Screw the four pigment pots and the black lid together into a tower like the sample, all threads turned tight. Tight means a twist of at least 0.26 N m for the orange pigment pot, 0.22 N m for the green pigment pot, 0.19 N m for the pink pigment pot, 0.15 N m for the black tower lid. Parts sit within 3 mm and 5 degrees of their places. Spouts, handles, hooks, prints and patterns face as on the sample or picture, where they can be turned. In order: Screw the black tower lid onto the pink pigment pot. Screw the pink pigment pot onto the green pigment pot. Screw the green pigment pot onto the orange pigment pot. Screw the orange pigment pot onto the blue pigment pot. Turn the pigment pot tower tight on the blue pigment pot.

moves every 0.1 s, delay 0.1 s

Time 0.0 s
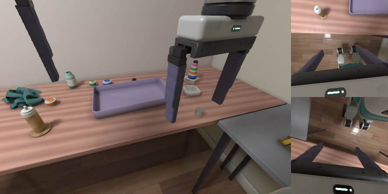C534 R529545305500600500410500456128e601486285 L439527300500600500590500543128e418476229

hold
R500498500 L500498500
R500491500e500491500 L500491500e500491500
R500483500e500482500 L500483500e500482500
R500477500e500478500 L500477500e500478500
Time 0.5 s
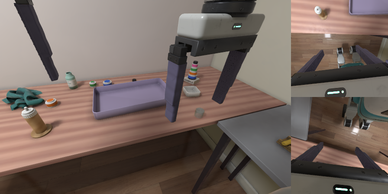C535 R529544304500600500410500457128e601487285 L439527300500600500590500543128e419477229

R500474500e499478499 L500474500e501479501
R500476500e499479499 L500477500e501479501
R500480500e500480500 L500480500e500480500
R500481500e500480500 L500480500e500480500
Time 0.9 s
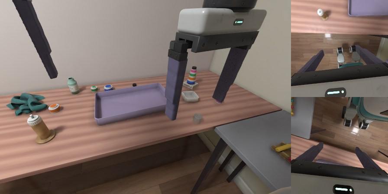C534 R529543305500600500410500456128e600486284 L439526300500600500590500543128e419477230

R500480500e500480500 L500480500e500480500
R500483500e501481501 L500484500e499480499
R500491500e501486501 L500491500e498484499
R500498500
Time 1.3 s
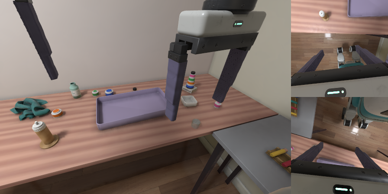C534 R529544305500600500410500456128e601487285 L439526300500600500590500543128e419477230

hold
hold
hold
hold
B501500497
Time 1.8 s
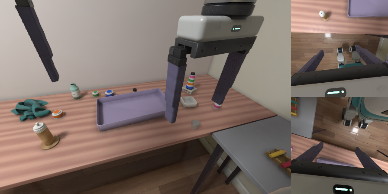C534 R529545304500600500410500457128e601486285 L439527300500600500590500543128e418476229

B504500490
B508500480
B513500470
L501500501 B517499460
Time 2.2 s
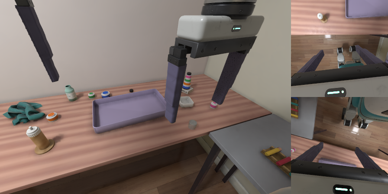C534 R529545305500600500410500457128e600486285 L439527300500600500590500543128e419476228

B520499451
R501500500 L501500501 B523499444
R501500500 B525499437
B528498431
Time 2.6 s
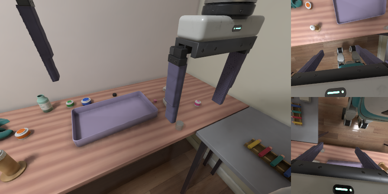C534 R529545304500600500410500457128e600486286 L439527300500600500590500543128e419476226

L501500501 B530498426
B531498423
R501500500 B532497421
B533497420
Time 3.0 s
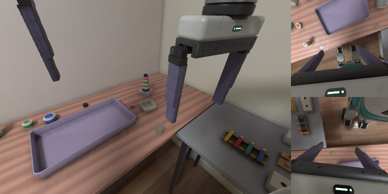C535 R529545304500600500410500457128e600486286 L440527300500600500590500543128e419476226

B533498420
B531498422
B530498425
B528498430
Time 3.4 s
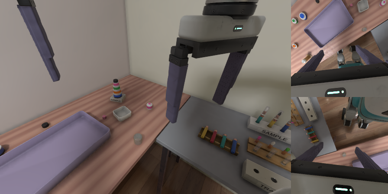C535 R529545304500600500410500457128e600486286 L440527300500600500590500543128e419476226

L500500500 B526498435
B524498442
B521499449
R499500500 B517500458
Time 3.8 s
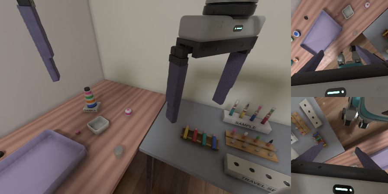C535 R529545304500600500410500457128e600486285 L440527300500600500590500543128e419476227

B513500467
B509500477
L500500499 B505500487
L499500499
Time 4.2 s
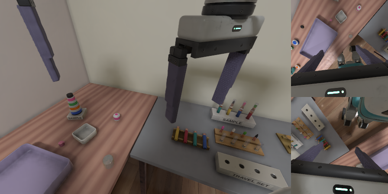C535 R529545304500600500410500457128e601486285 L440527300500600500590500543128e419476229

hold
hold
hold
L500500500
R499500500
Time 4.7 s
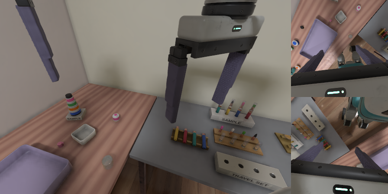C534 R529545304500600500410500457128e601486285 L439527300500600500590500543128e418476229

hold
hold
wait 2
R501500501500501500500
R503499502500502501500
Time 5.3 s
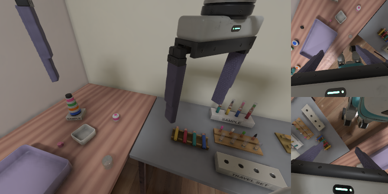C534 R528545305500600500410500457128e601486285 L439527300500600500590500543128e418476229

R505498503500504502500
R507498505500507502500e507502494
R508498506500509502500e508502492
R510498507500510503500e511505491
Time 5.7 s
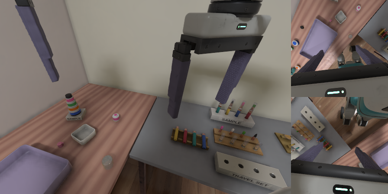C534 R531544306497600500407497464128e603487284 L439527300500600500590500543128e418476229

R513498508500512504500e514508491
R515498509500514505500e516510490
R516498509499515505500e517512490
R517499509498516506500e517514490
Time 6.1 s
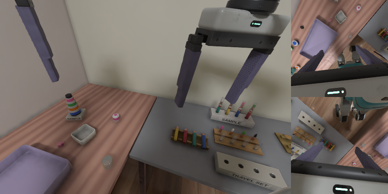C534 R537543310490600501402491483128e609491280 L439527300500600500590500543128e418476229

R517501509497517507500e518517489
R517502508496517508500e519519490
R517504508496517508500e519522491
R516506508495518508500e518524493
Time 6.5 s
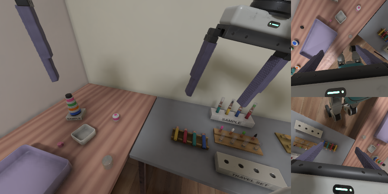C534 R544544314479598499403479508128e617498275 L439527300500600500590500543128e418476229

R514508507493518509500e516526495
R511509506492517509500e515528497
R508512505491515509500e513530500
R504514504490514509500e510530503
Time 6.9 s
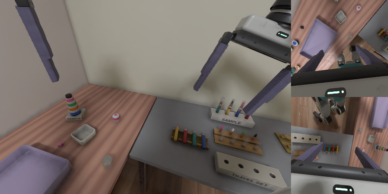C534 R550547317464593496412468536128e625510273 L439527300500600500590500543128e418476229

R500515504488513508500e508531507
R496516503488511507500e505530510
R492516502488510506500e502529513
R488516501487508505500e500529516
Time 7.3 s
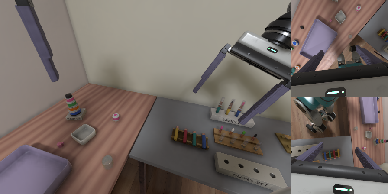C534 R549554318452587488425466557128e629524276 L439527300500600500590500543128e418476229

R484516500487506504500e496527521
R481515499487505502500e493523524
R479514498488504500500e489519526
R477513499489503498500e487516527
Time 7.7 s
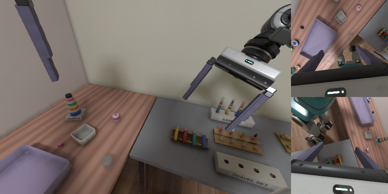C534 R542560318446581476433475570128e627535284 L439527300500600500590500543128e418476229

R474512502491502497500e484510529 Le499499500
R472510505494501496500e481505530
R470509506495501494500e478498531 Le499500500
R472510506497501492500e478493528 Le500501500
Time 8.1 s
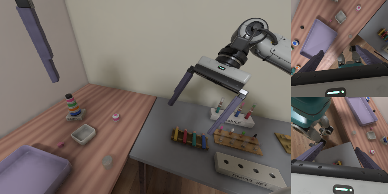C534 R530566319449580467433488574128e620541296 L439528300500600500590500543128e418476230

R476508506499502491500e478488523
R478507505500503490500e479486521
R482507507502503489500e479481518
R486507508503503489500e481478514
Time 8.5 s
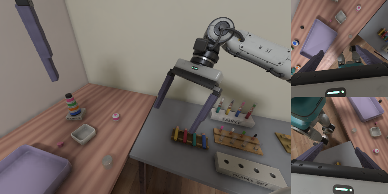C534 R520569321460586467435499576128e610536308 L439527300500600500590500543128e418476230

R489506509504504489500e480477512
R492504511505505488500e482476509
R495503512506506488500e483474506
R498502513507506489500e485474503
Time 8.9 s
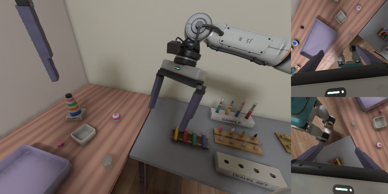C534 R516571326475593475440505580128e601525313 L439527300500600500590500543128e418476229

R501501514507507490500e487475500
R503499514507507491500e489477498
R505498514507506491500e489478497
R506497513507506492500e490480497
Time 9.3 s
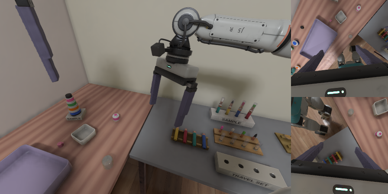C534 R516571332487598487449505586128e595515314 L439527300500600500590500543128e418476230

R506496513506506493500e492482496
R506496511506505494500e493484496
R505497509505504495500e494487496
R504497507504503496500e496490496
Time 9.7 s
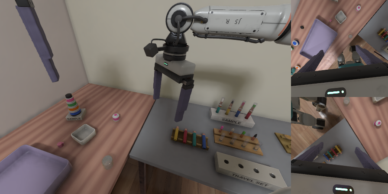C534 R519570337497600496457502590128e591507312 L439527300500600500590500543128e418476230

R504497506503502498500e497493497
R503498504502502499500
hold
hold
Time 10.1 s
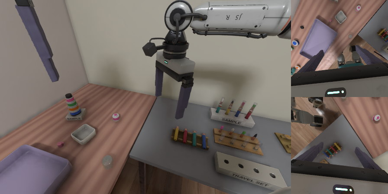C534 R520569339500600500460500592128e590503311 L439527300500600500590500543128e418476230

R494504503500502502460 L490508500500488500460
R489509507501504505460 L479517499500475500460e482507496
R482515512502506508460 L466527499500467500460e470514495
R478518515502508511500 L457534499500463500500e466518493
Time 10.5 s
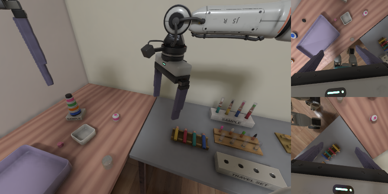C534 R517571341495600501464497593128e590504312 L433532300500600500577500564128e415477229

R476519516502509512460 L453537498500460500460e466520492
R476519516502509512479 L453537498500459500460e467523493
R475519516502509513500 L454537498500460500464e469525494
R475519517501509513500 L453537498500460500500e470527494
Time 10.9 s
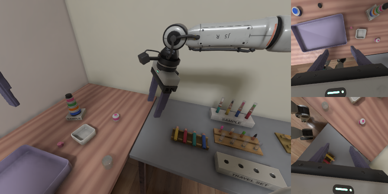C534 R507580348478597506478490597082e590509314 L413548299501600500527500596088e400486226

R476519517501509513500 L453537498500460501500e472529495
R476519516500509513500 L453537498500459501500e476528495
R477519516500508513500 L454537499500459500500e479528495
R477518516500508513500 L454536499500460500500e481528496
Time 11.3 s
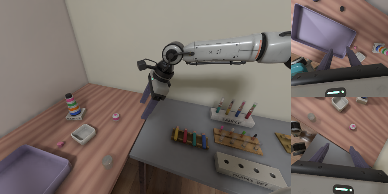C534 R496588355461592510494487599082e590514317 L393564298500600500467500594052e388498223

R476518516499508513500 L454537498500460501500e484526497
R476518516499508513500 L453537498500460501500e486527498
R477518516499508513500 L453537499500460501500e489526501
R477518516498508513500 L453537499500460501500e493522504
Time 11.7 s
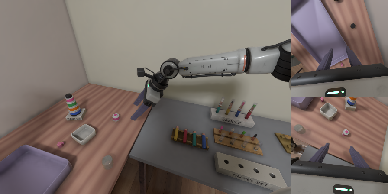C534 R486596362446583514508489599082e588521320 L372581297501600499419501559052e381510223

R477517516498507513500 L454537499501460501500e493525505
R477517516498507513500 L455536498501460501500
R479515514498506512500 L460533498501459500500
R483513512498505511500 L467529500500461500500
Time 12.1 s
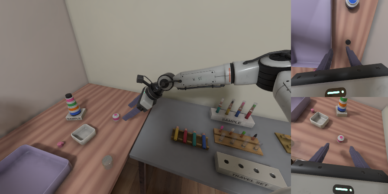C534 R476604369433572518521495598082e584529323 L352597296500600500400500502052e378521225

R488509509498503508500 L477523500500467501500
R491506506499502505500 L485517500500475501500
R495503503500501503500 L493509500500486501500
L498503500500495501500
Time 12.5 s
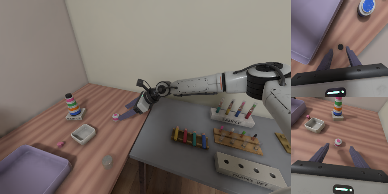C534 R470607372427565519525500597082e581537325 L343606296501600500409500458052e379528231

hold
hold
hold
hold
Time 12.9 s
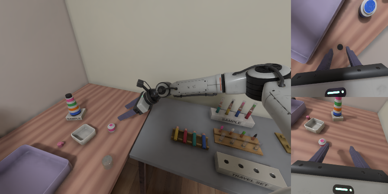C534 R470608373426565519525500597082e581538325 L343606296500600500410500456052e379528231

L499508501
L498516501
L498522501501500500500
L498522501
